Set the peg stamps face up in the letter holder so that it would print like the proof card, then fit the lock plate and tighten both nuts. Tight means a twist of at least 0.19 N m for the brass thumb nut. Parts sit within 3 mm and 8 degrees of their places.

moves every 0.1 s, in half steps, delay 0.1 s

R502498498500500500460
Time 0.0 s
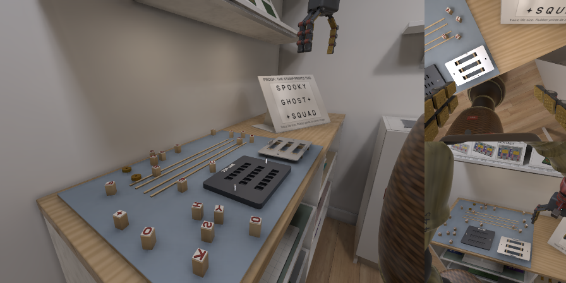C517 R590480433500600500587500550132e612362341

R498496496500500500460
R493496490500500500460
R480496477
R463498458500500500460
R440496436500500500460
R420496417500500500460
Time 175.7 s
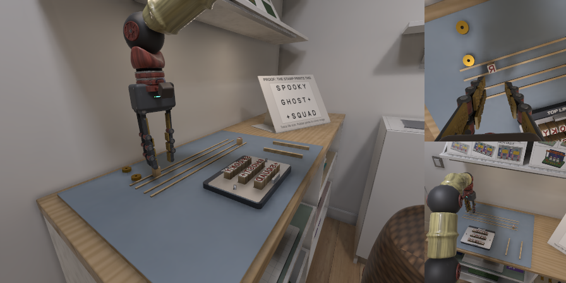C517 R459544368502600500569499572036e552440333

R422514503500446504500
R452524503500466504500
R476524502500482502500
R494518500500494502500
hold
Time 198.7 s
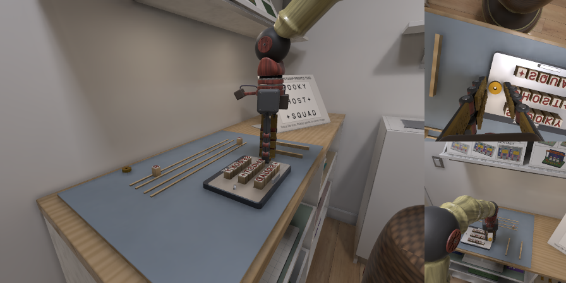C517 R536549381500600500477500403028e601420325

R504496498500382500500
R504496498498380500500
R504498500498380500500
R502498502498384500488
R502498500500398500500
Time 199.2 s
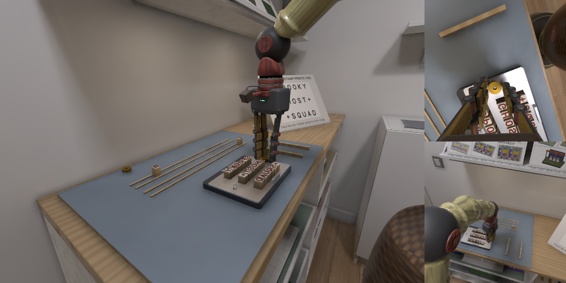C517 R536549382500600500578500437028e601420325

R504496498500418500500
R504496498500452500500
hold
hold
R502498500500500500500
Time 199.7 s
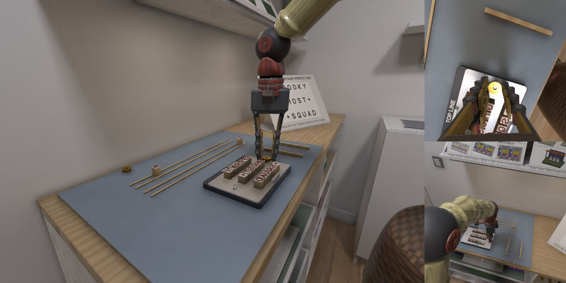C517 R536549381500600500596500471024e601420325

hold
hold
hold
R502498500500530502500
R502498500500562502500
R502498500500592500500
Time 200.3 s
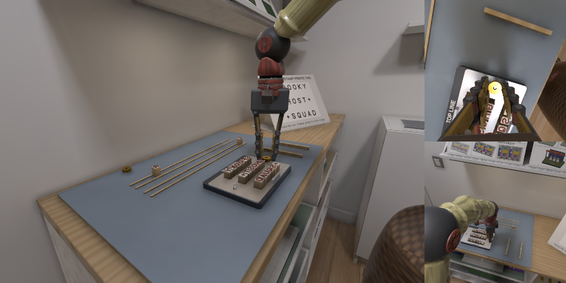C517 R536549381500600500588500453023e601420325

R502498500502608500500
R502498500502616500500
R502498500502618502500
R502498500502618502500
R502498500502616500510
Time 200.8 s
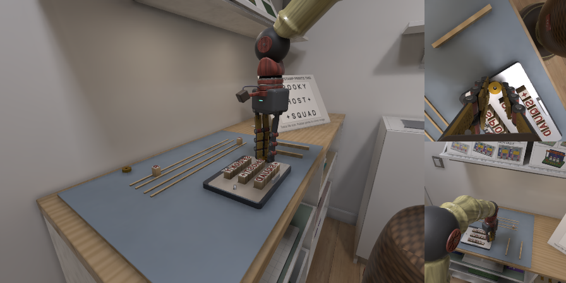C517 R536549381500600500519500402023e601420325

R502498500502602500504
R502498500502578500500
R504498500500520502500
R504496500500460500500
R504496500500414500500
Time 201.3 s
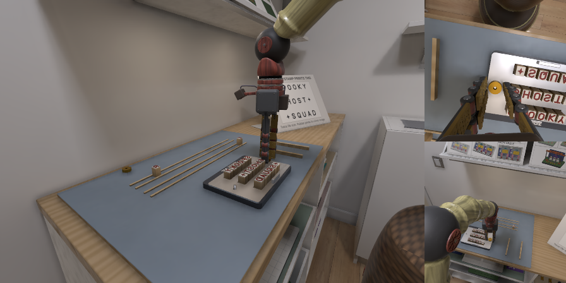C517 R536549382500600500464500407033e601420325

R502496498500392500500
R502498498500382500500
R502498500500380500500
R504496500498380500500
R504496500498384500488
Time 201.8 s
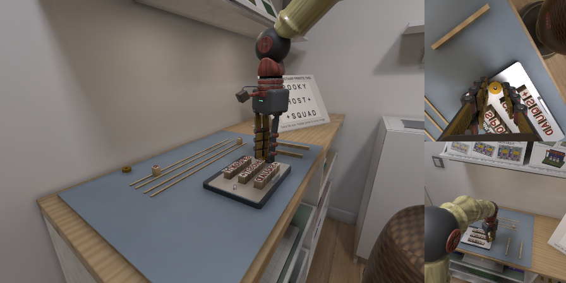C517 R536549382500600500555500417028e601420325

R504496500500398500500
R502498500500424500500
R502498498500482500500
R502498500500540500500
R502496500500586500500
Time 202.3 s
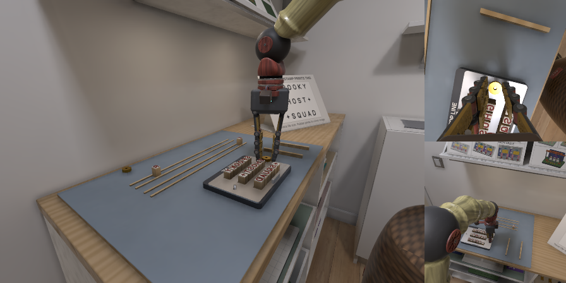C517 R536549381500600500588500453024e601420325

R502496500500608502500
R502496500502618502500
R502496500502618500500
R502496500502618500500
R502496500502616500510
